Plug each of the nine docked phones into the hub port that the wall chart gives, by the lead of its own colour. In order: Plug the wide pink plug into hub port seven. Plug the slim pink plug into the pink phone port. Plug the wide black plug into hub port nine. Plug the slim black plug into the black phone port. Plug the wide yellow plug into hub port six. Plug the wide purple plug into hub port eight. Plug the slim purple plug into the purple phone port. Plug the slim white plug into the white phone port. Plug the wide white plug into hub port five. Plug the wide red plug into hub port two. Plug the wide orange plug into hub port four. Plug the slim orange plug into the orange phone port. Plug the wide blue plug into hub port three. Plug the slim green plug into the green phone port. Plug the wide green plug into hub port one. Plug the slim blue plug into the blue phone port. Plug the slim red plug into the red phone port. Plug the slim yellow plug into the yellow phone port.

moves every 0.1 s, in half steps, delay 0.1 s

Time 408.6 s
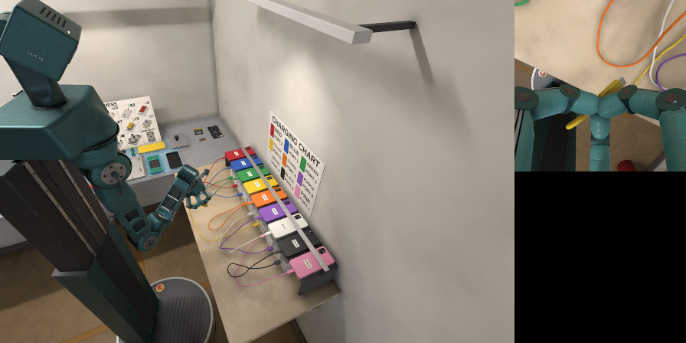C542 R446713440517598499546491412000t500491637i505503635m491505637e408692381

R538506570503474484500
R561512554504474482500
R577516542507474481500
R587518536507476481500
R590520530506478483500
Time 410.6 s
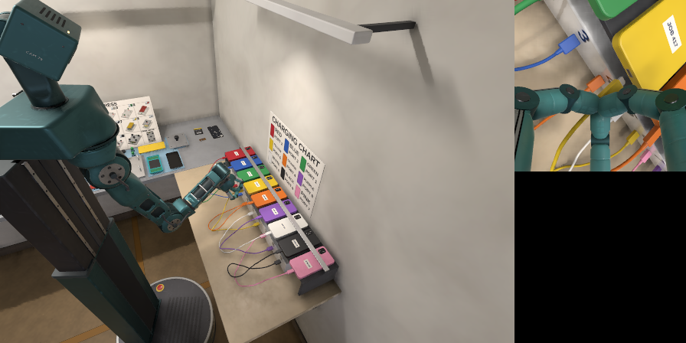C542 R487722466550584522574473438000t500491637i505503635m492505638e426687398

R505500503504500491500
R507500503
R509500504
R513500506
R513500506
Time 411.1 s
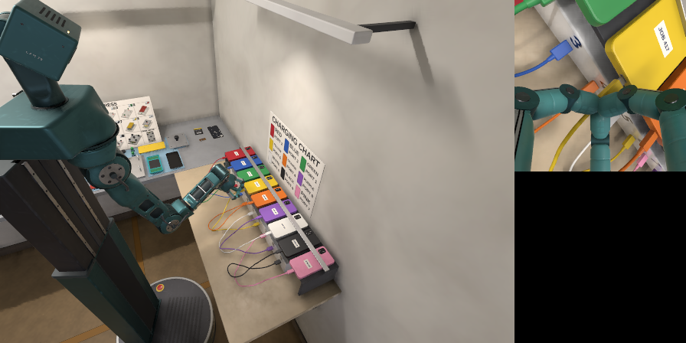C542 R489722467554581524572470437000t500491637i505503635m492505638e425688397

R516500508t500514489i486492487m518490484
R520500509t500515488i484491485m519489482
R522498510t500516486i483490483m521488479
hold
Rm521488480
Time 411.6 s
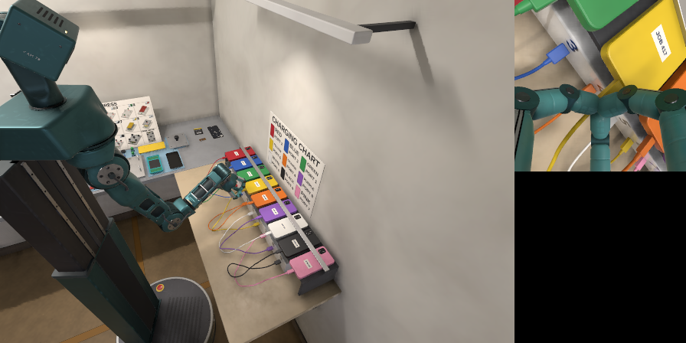C542 R490723467553581523572471438000t500491637i505503635m491505637e427687399

R509500504t500516487
R504500502
R502500501
R501500498
hold
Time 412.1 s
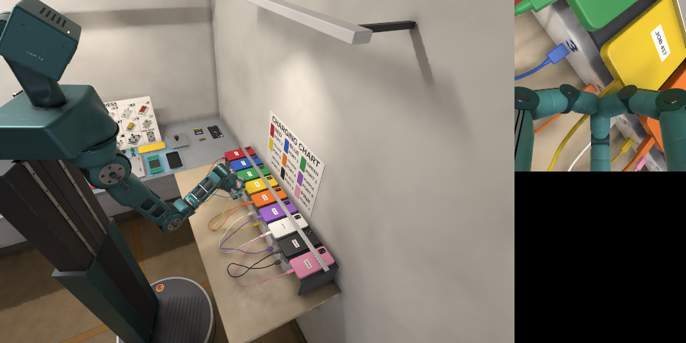C542 R490722467554581524572471437000t500491637i505503635m492505637e426687398

R501500498
Rt500513490i486492488m517490485
Rt500512491i487493489m516491486
hold
Rt500508493i492496493m511494490
Rt500500497i501501498m502499496
Rt500494499i508505501m496503499
Rt500493500m494503500
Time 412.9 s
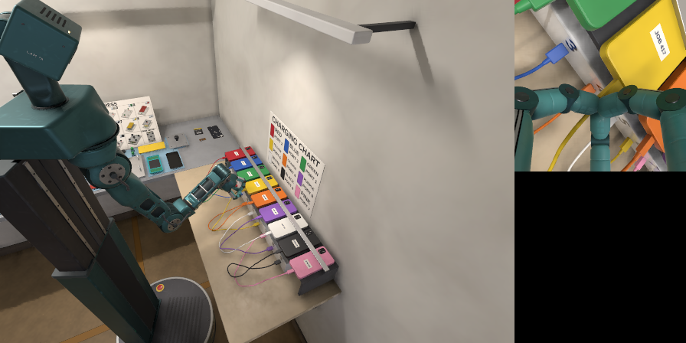C542 R490722467554581524572470437001t500490636i506503634m491505636e426687398

Rt500494500i507504502m494503500
Rt500498500m497502500
hold
R497498501
R493494497
R484486492
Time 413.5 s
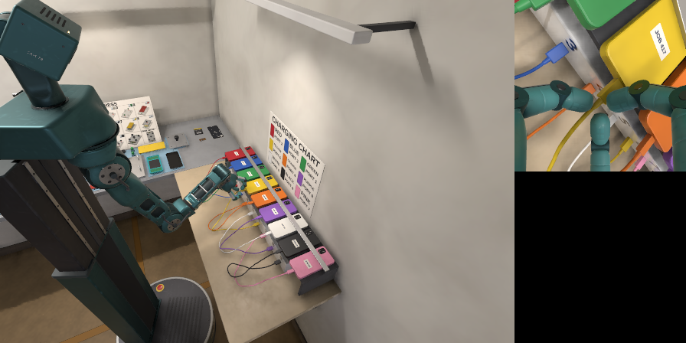C542 R490722467554581524572470437016t500484636i514508636m486508636e426687398

R469476486
R455468479
R442460473
R435456470
R438460472
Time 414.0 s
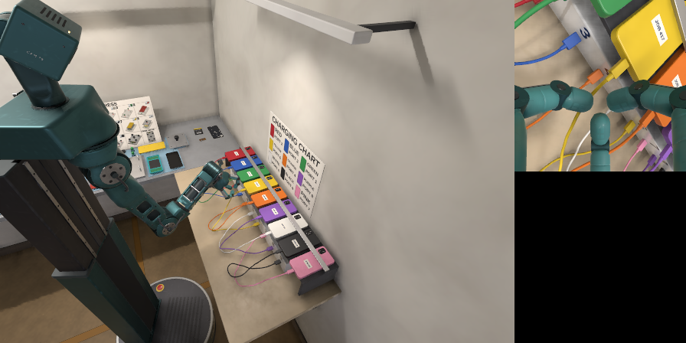C542 R480715463554581524572471437016t500484636i514508636m486508636e420689394

R445466475
R460474482
R475484487
R489492495
hold
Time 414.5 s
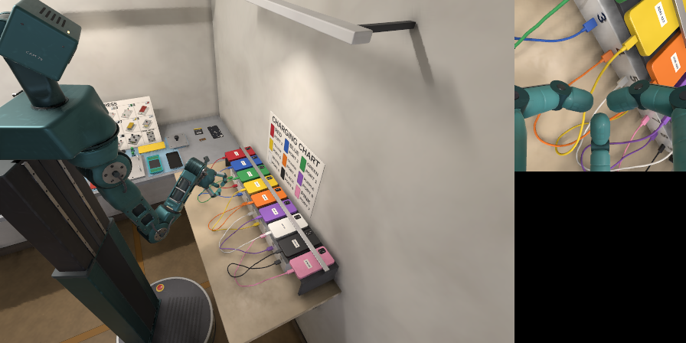C542 R467707457554581524572470437016t500484636i514508636m486508636e414691389

hold
hold
R501500498
hold
hold
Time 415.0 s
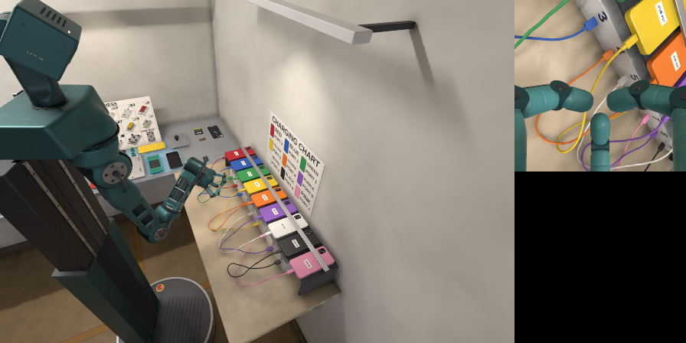C542 R467706457554581524572470437016t500484636i514508636m486508636e414691389

hold
hold
hold
hold
hold
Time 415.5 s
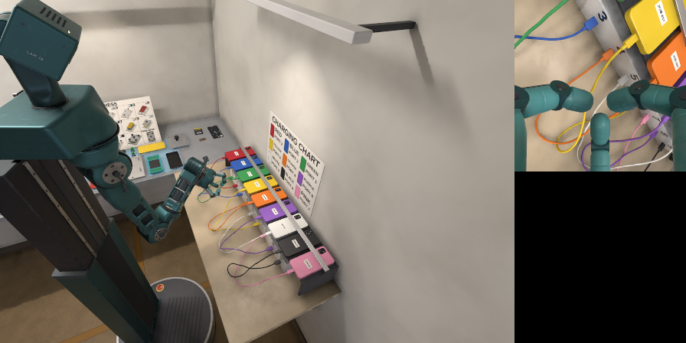C542 R467706457554581524572470437016t500484636i514508636m486508636e414691389

hold
hold
